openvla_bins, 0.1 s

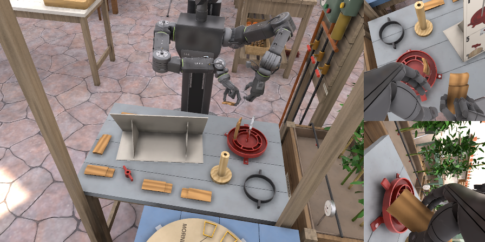R 248 -93 1435, -18 98 9, 90 20 -38, 42, tips 13 13 104, 20 67 105, 5 67 105, -8 35 47, -18 35 43. L 305 -133 1324, -30 14 94, 1 -99 14, 29, tips 12 -19 105, 20 -60 105, 6 -60 105, -9 -34 55, -18 -33 50. Base. Camera 1837, 3 -72 -69

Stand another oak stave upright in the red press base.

131 125 126 123 114 126 88 128 128 128 128 128 128 128 128 128 128 128 128 128 128 128 127 129 127 128 128 128 91 128 128 128 128 128 128 128 128 128 128 128 128 128 128 128 128 128 128
